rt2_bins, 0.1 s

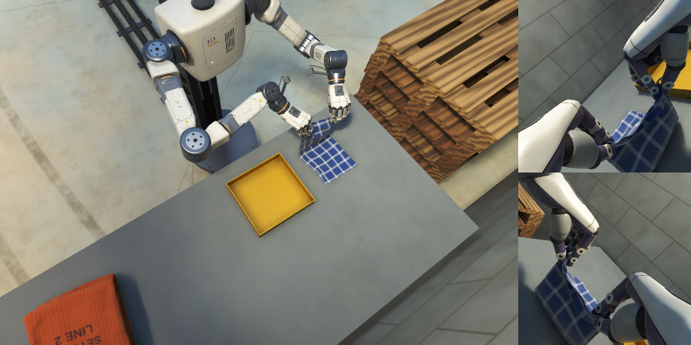R 542 53 947, 31 10 -94, 90 30 33, 0, tips 15 38 125, 26 48 125, 9 51 127, -10 43 56, -22 41 51. L 577 174 949, 26 -19 -95, -77 55 -32, 0, tips 14 -39 125, 19 -52 126, 4 -51 126, -13 -47 121, -28 -49 109. Base. Camera 878 -531 2006, -28 29 -91, 68 73 2

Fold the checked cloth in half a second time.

0 125 128 128 128 127 128 255 128 128 128 128 128 128 128 128 128 128 128 128 128 128 128 125 128 128 127 127 128 255 128 128 128 128 128 128 128 128 128 128 128 128 128 128 128 128 128 128
